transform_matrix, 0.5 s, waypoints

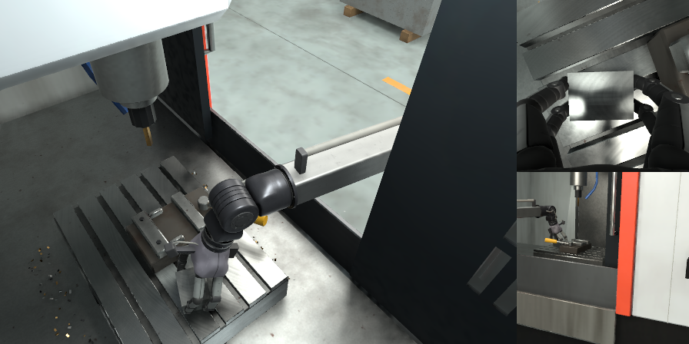R 541 1032 24, 21 33 -92, 84 -55 0, 74, tips 18 -48 147, 18 43 147, -18 43 147, -18 -47 147. Camera 189 1260 765, 44 -55 -71, -78 -63 1
matrix: 0.506 0.837 0.210 0.541 0.770 -0.548 0.327 1.032 0.389 -0.004 -0.921 0.024; gripper: 0.074; thumb: 0.018 -0.048 0.147; index: 0.018 0.043 0.147; middle: -0.018 0.043 0.147; ring: -0.018 -0.047 0.147

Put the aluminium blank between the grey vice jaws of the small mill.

matrix: 0.504 0.837 0.214 0.541 0.769 -0.548 0.329 1.032 0.392 -0.002 -0.920 0.053; gripper: 0.059; thumb: 0.018 -0.024 0.144; index: 0.018 0.004 0.137; middle: -0.018 0.005 0.137; ring: -0.018 -0.005 0.137
